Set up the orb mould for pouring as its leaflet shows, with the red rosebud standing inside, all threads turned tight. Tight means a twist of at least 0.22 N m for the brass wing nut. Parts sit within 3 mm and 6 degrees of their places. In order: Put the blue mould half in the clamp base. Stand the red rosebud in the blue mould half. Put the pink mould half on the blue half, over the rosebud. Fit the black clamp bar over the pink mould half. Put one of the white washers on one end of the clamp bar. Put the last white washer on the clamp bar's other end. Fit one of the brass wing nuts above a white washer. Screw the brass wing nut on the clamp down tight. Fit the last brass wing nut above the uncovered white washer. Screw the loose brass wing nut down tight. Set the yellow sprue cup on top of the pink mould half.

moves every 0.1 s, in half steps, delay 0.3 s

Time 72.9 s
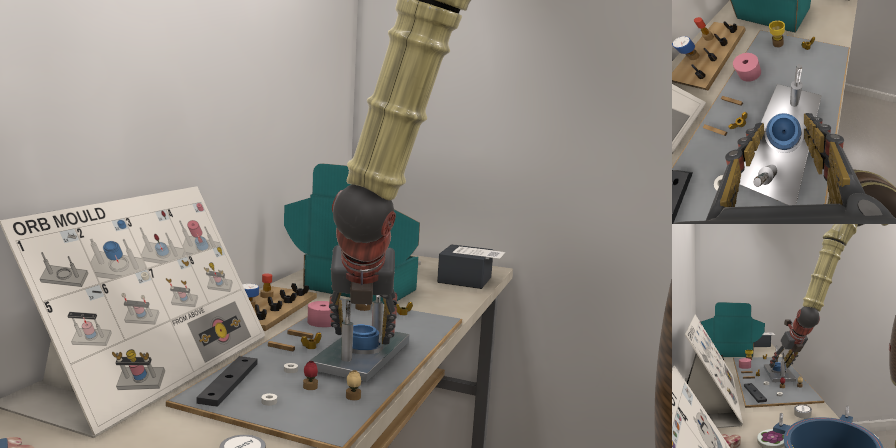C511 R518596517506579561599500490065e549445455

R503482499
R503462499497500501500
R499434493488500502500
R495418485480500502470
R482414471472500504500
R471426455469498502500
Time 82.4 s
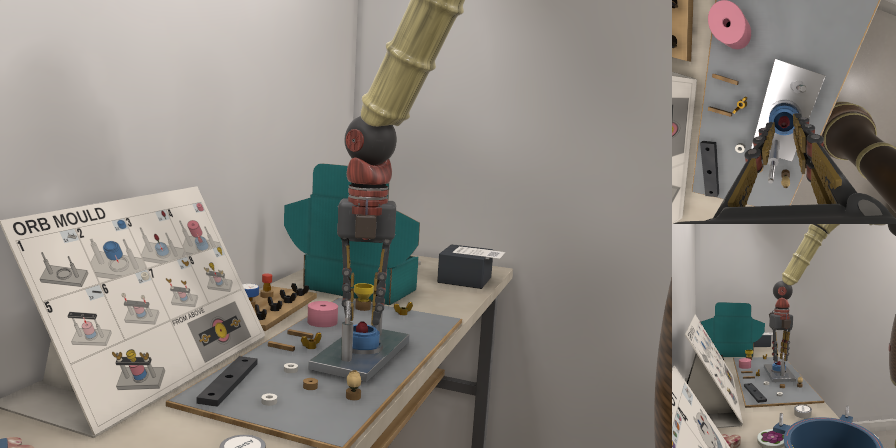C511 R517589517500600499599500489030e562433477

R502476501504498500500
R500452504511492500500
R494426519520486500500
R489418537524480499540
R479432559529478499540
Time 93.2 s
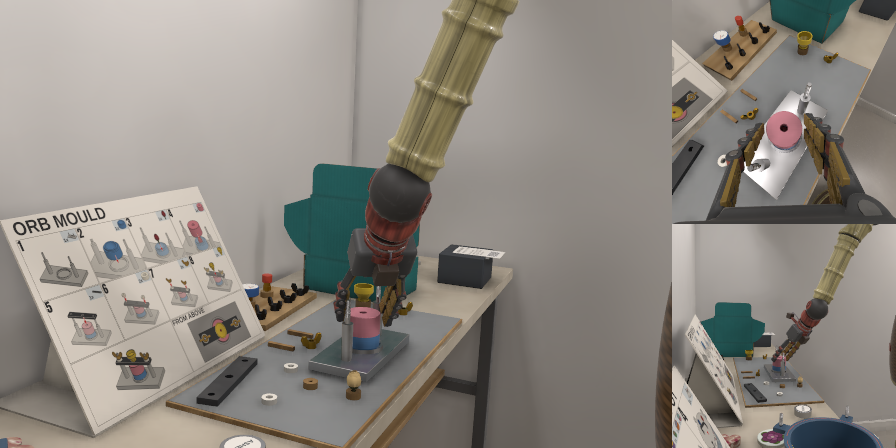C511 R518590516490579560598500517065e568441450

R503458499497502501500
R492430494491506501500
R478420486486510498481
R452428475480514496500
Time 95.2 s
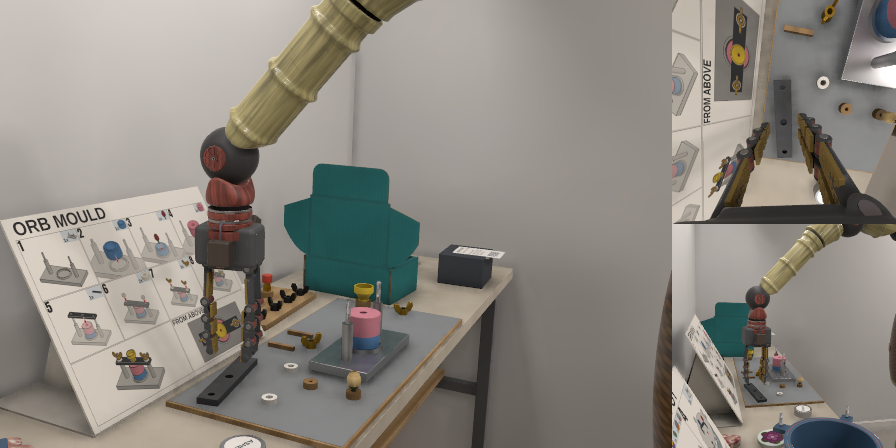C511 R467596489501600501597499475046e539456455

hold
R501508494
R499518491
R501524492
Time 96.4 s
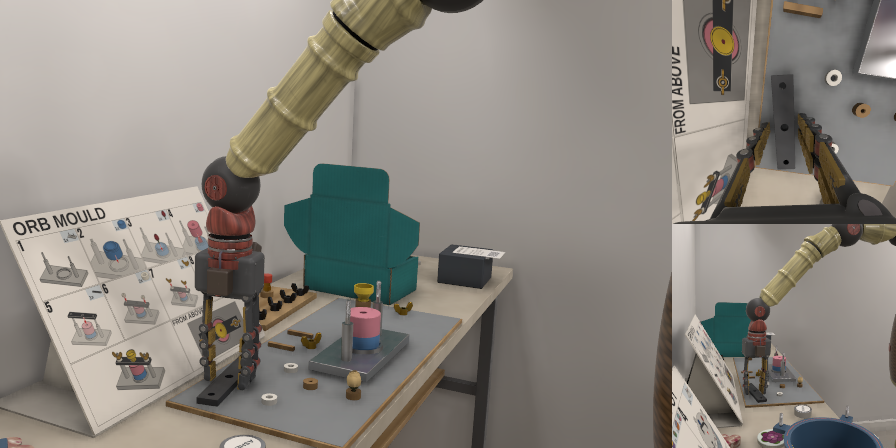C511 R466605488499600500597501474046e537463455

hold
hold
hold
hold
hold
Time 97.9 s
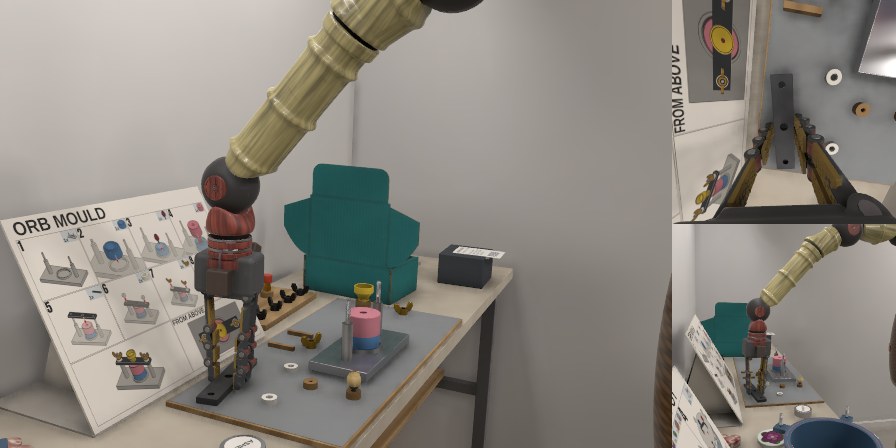C511 R467604488500600500597500474032e537463455

R569426538498508499500
R578436542499508497500
R579442544499510497500
R581448545501510498500
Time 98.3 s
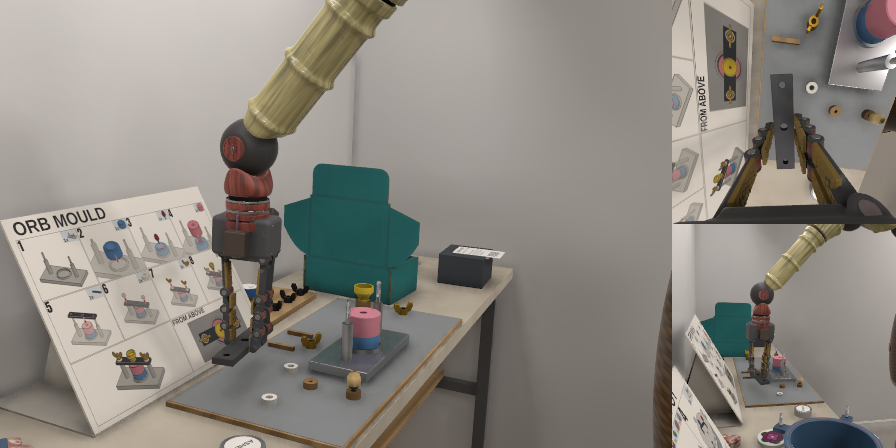C511 R473590492499600500596501471032e543447457

R585452545501510498500
R589458546501508498500
R588462548498508499500
R586470548498508499500
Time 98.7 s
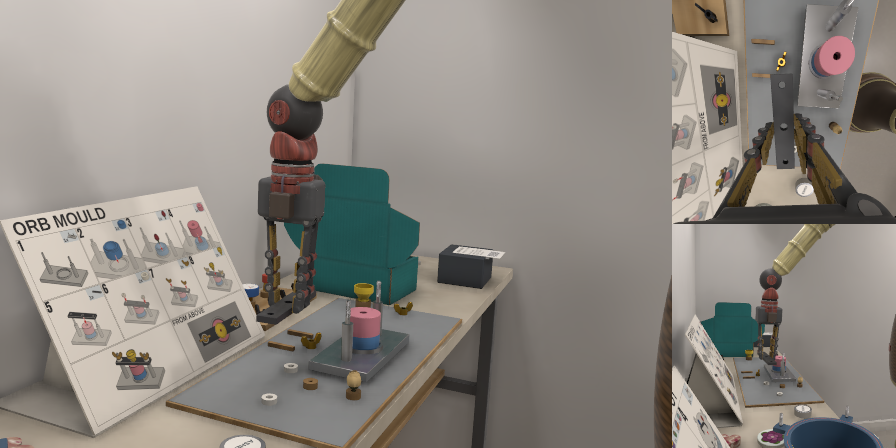C511 R489578501499600500593501464032e553433462

R581478545501506498500
R567496537501504498500
R548512525501504498500
R527520514
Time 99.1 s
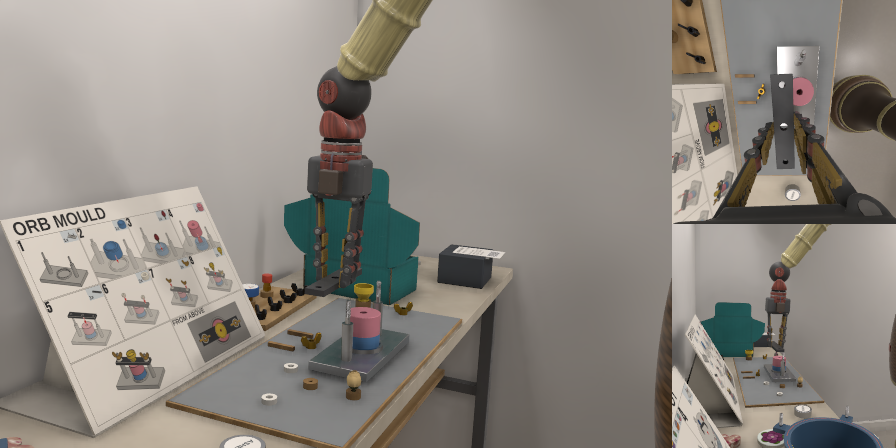C511 R507571511499600499591501459032e564424467

R511518505
R504510500
hold
hold
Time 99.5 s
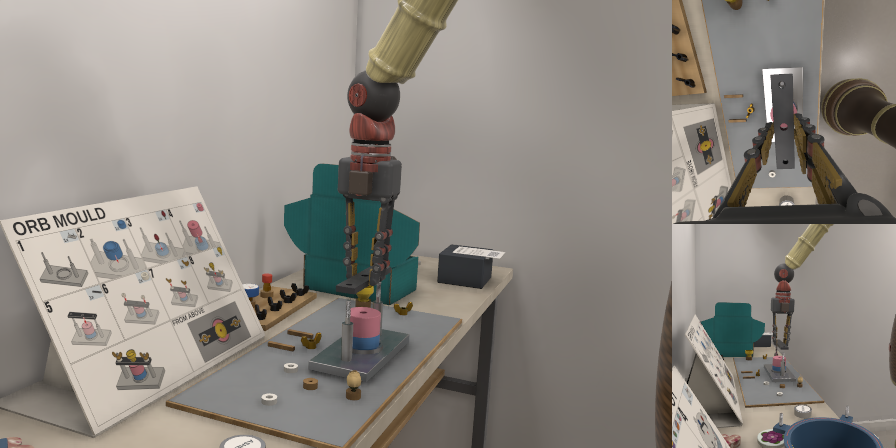C511 R518573517500600500590500456032e568423471

hold
hold
R500498500
R499502502
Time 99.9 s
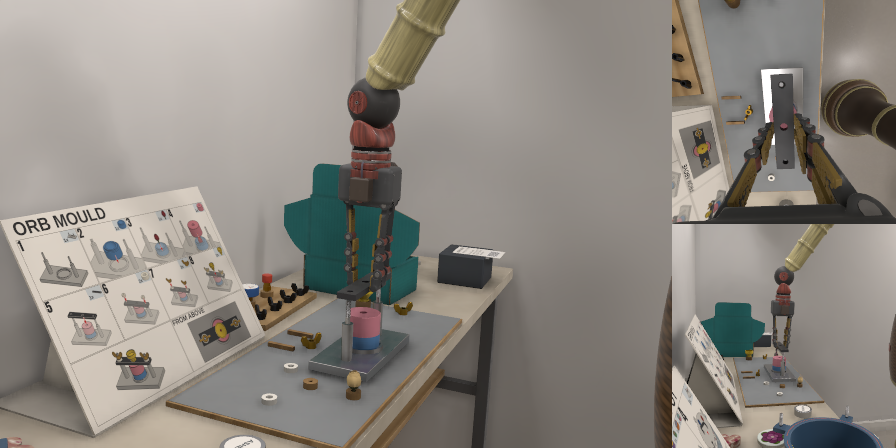C511 R518575517500600500590500456032e568424472

R500504500
R503506499
R503506499
R503506499
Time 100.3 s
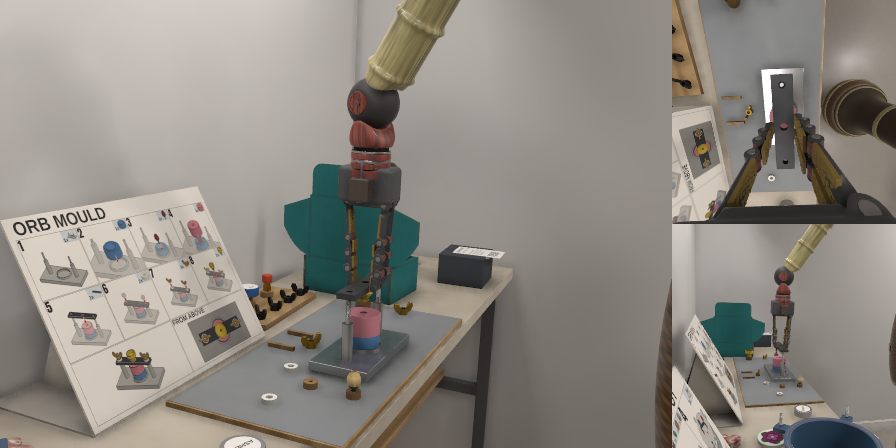C511 R518575517500600500590500456032e568425472

R503506499
R504506500
R504506500
R503506499
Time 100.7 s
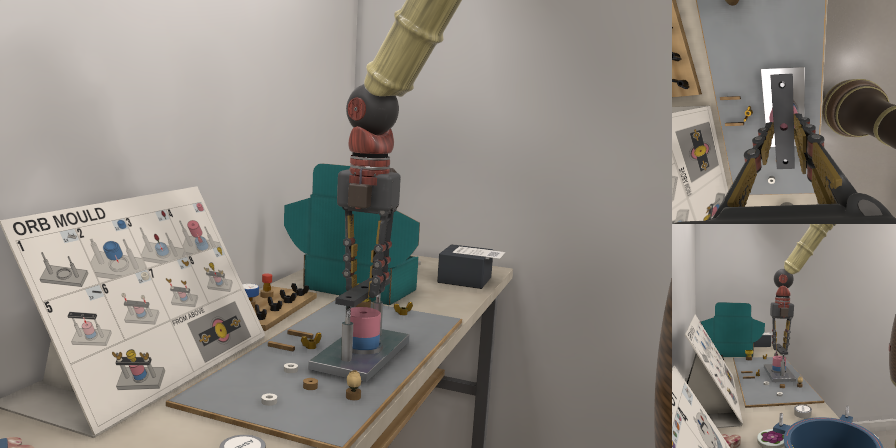C511 R517578517500600500590500456032e567427473

R503508497
R503508499
R503506499
R503506499
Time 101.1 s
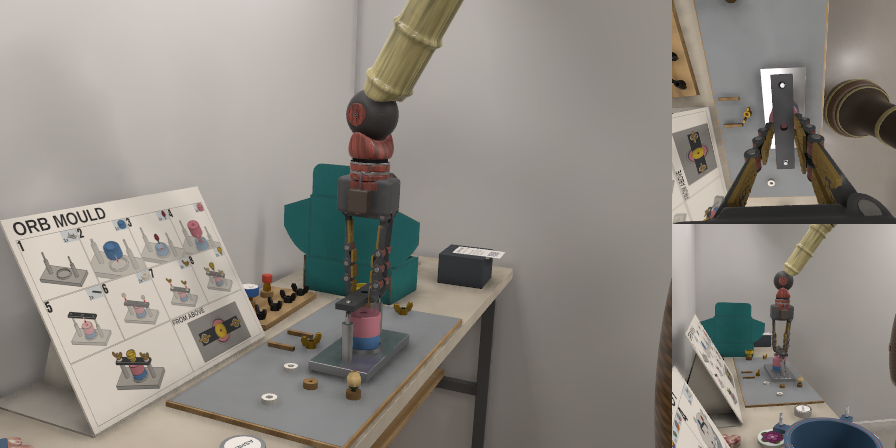C511 R517580518500600500590500456032e567428473

R503506499
R504506500
R503506499
R503508499
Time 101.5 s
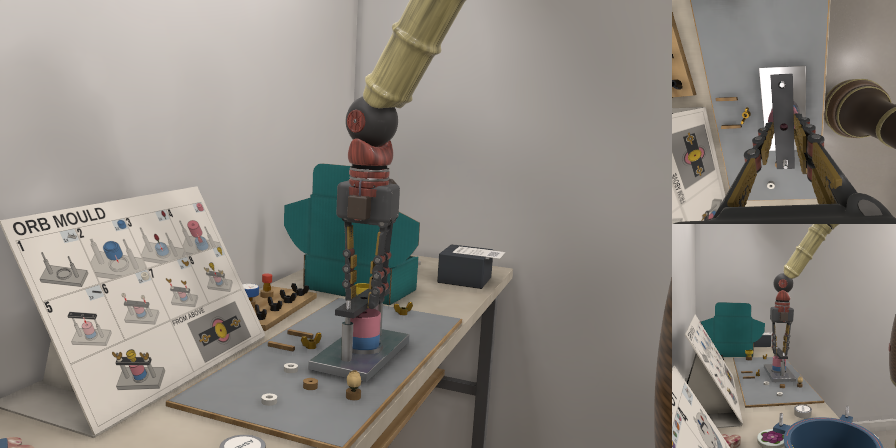C511 R517583517500600500590500456032e566430474

R503508499
R504506500
hold
R503500499
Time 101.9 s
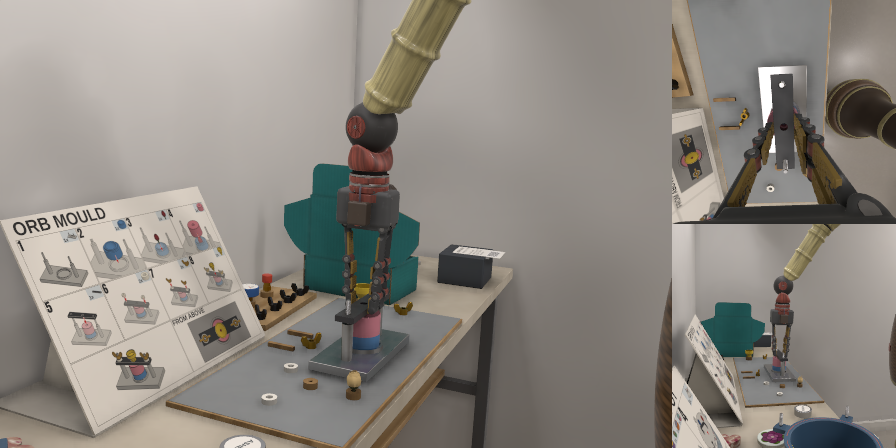C511 R517585517500600500590500456032e565432474

hold
hold
R503496499
hold
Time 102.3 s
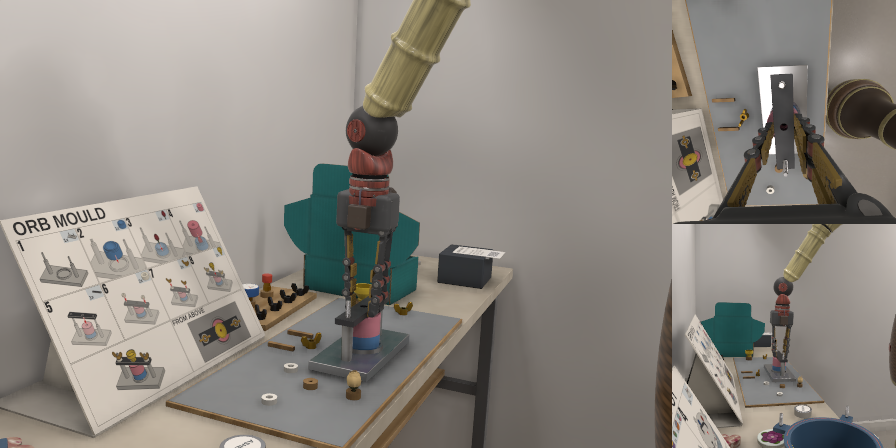C511 R517586517500600500590500456032e565432474

hold
hold
hold
hold
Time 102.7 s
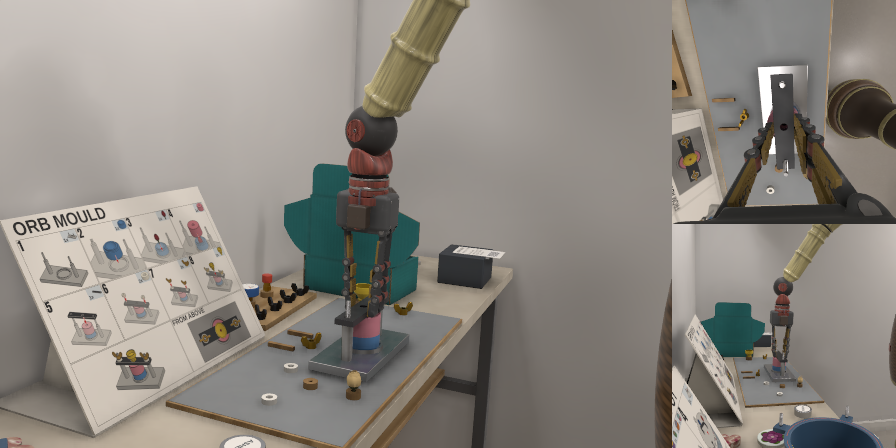C511 R517586517500600500590500456032e565432474

hold
hold
R503496499500500500510
hold
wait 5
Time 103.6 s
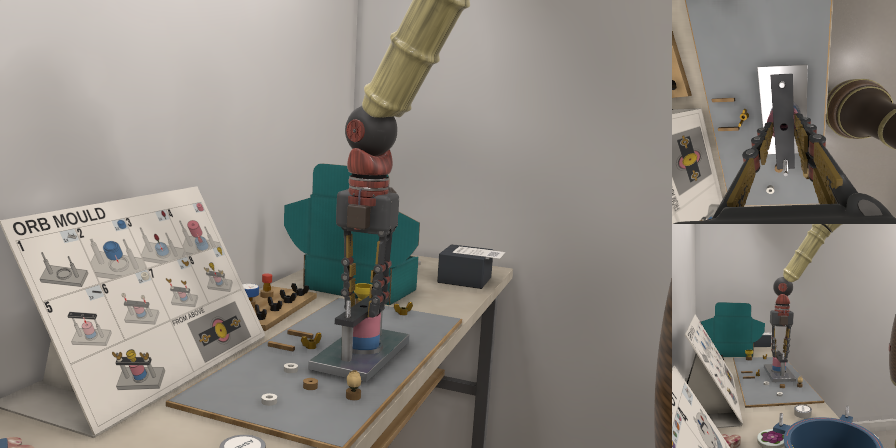C511 R517586517500600500590500456038e565432474

hold
R503480499
R500460496
R491438485
R481432468499500502493
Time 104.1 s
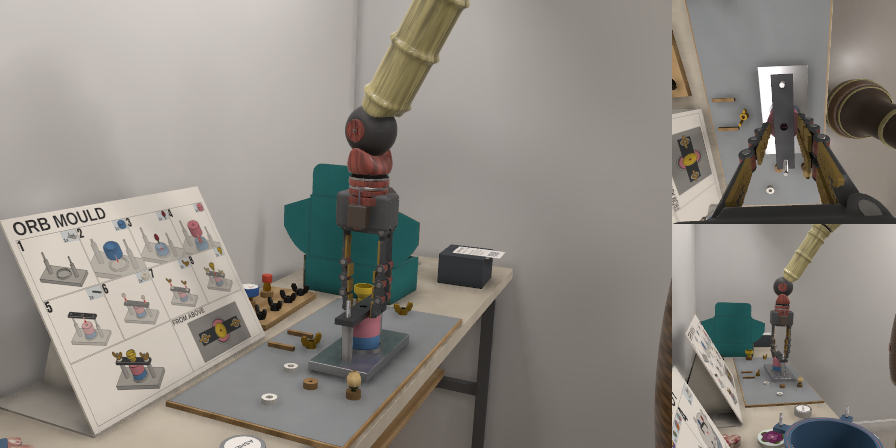C511 R517585517500600500590500456042e565432474

R464442448
R449462431
R440486422
R437504419
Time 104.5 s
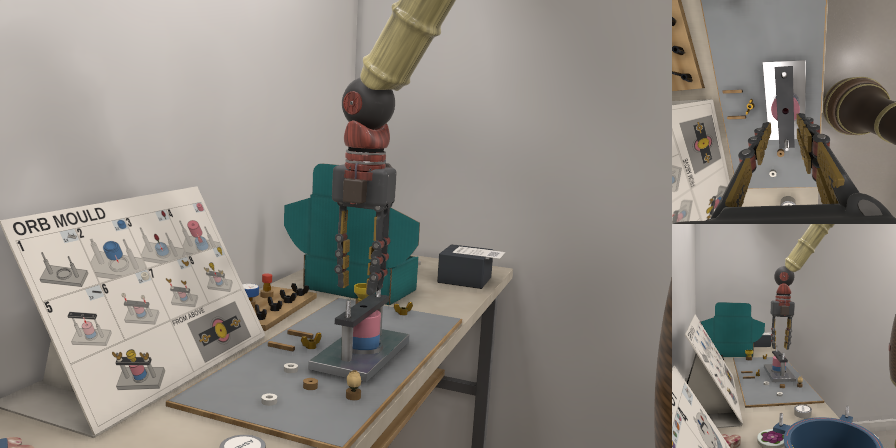C511 R514574513499600500590501456042e567424470

R440520420498502499500
R441528423
R443536424
R447544425
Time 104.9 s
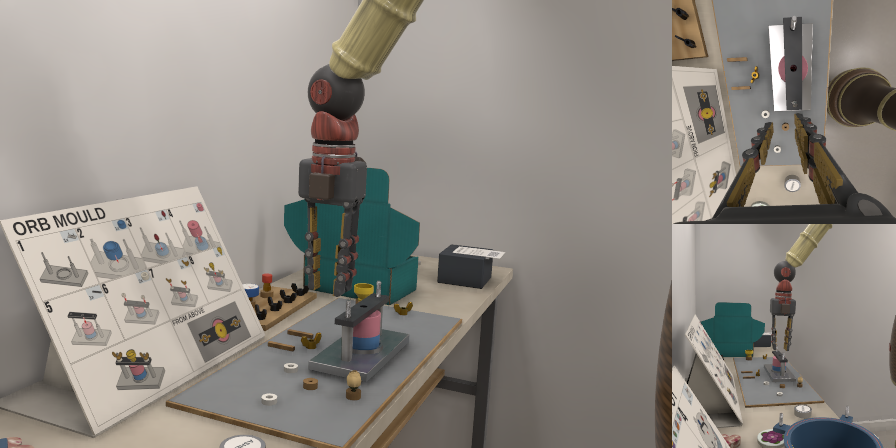C511 R501572496500600500590500456035e561423460

R451554431
R456564440
R470566457
R482560475
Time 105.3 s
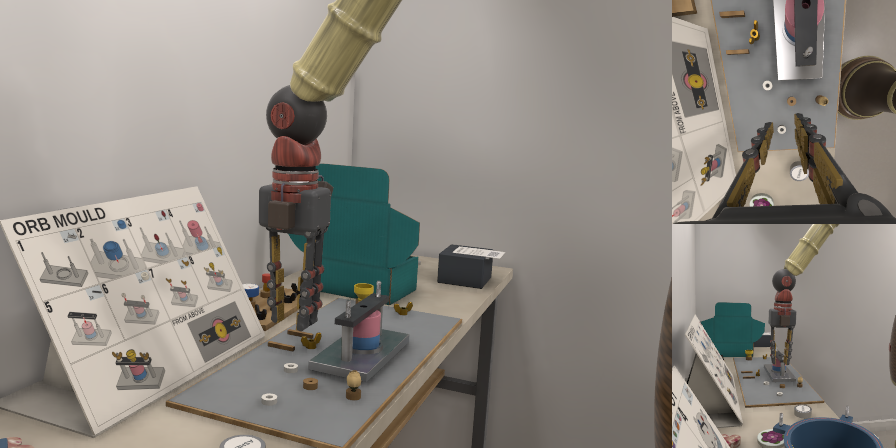C511 R489581481501600500590499455035e551430452

R493546491
R502530496
R503512499
R503500499501500503500
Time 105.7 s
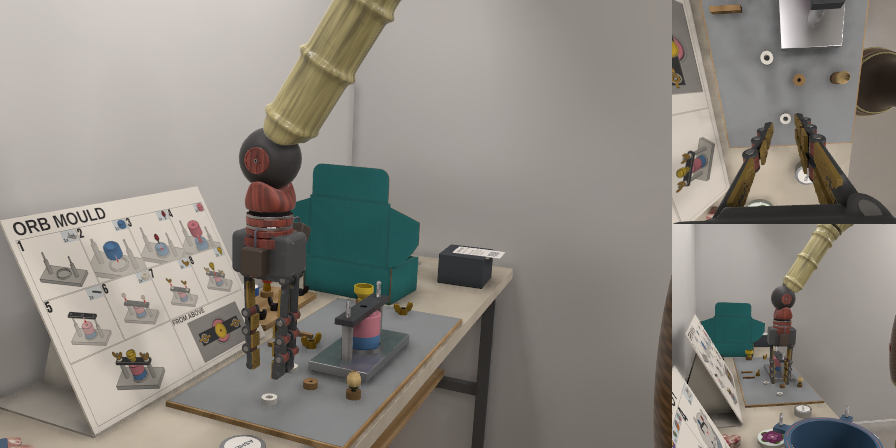C511 R482595473501600500590499456035e543442448

hold
hold
R507508499
R510518498
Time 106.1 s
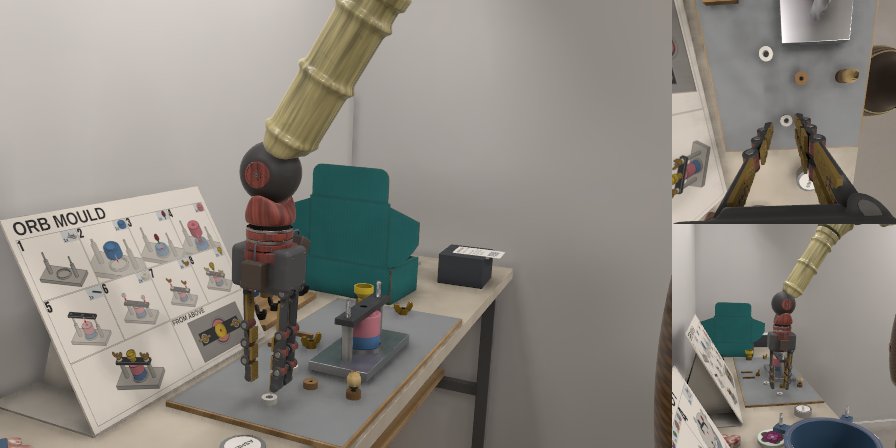C511 R482598473500600500590500455035e542445448

R510526498
R504522500
R504518500
R503508499
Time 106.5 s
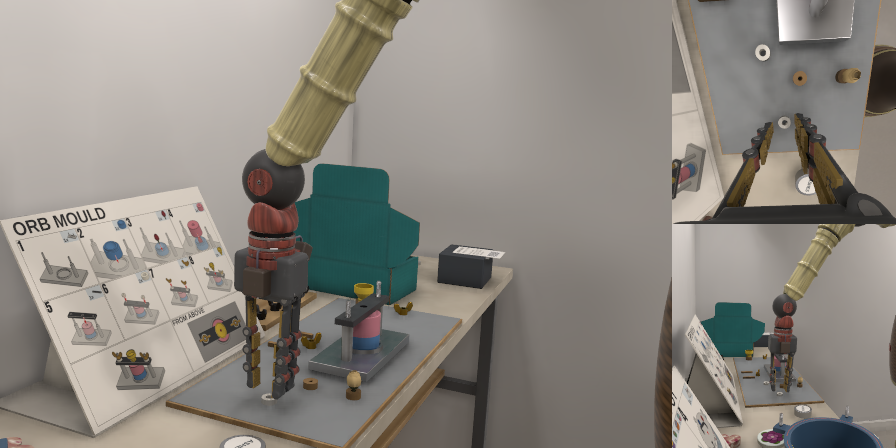C511 R483602472500600500590500456035e541448449

R503502499
R503498499
hold
R504496500500500500480
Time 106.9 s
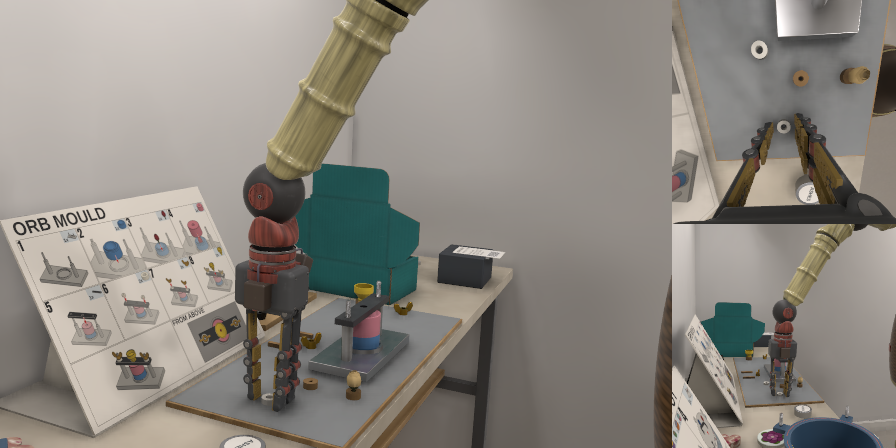C511 R483605472500600500590500455035e541450449

R503496499
hold
hold
hold
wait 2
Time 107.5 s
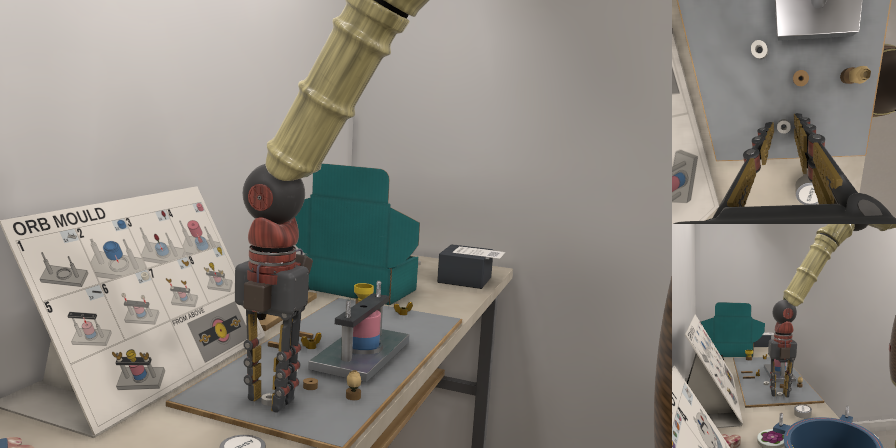C511 R483605472500600500590500455030e541450449

hold
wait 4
R504476502
R508454506
R518426519500498500500
